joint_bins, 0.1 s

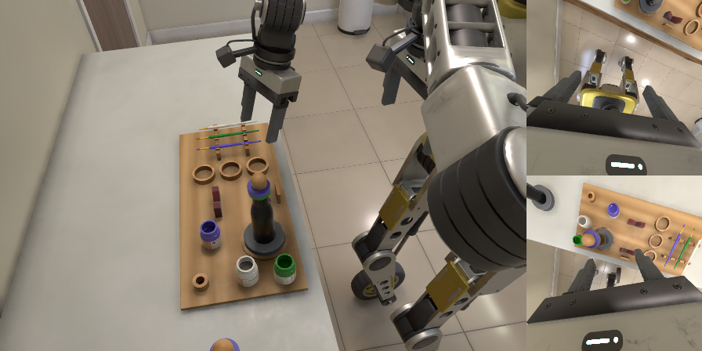R joints 92 49 -85 124 81 -85 -124, 406 -139 284, 27 10 -96, 34 -94 0, 70. L joints 105 17 -71 130 -64 98 -63, 214 28 371, 0 0 -100, 0 -100 0, 110. Torso joints 458. Base. Camera 535 413 763, -16 -66 -74, -96 29 -5

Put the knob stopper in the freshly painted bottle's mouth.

128 130 129 129 129 128 127 162 128 128 128 128 128 128 128 255 128 128 128 128
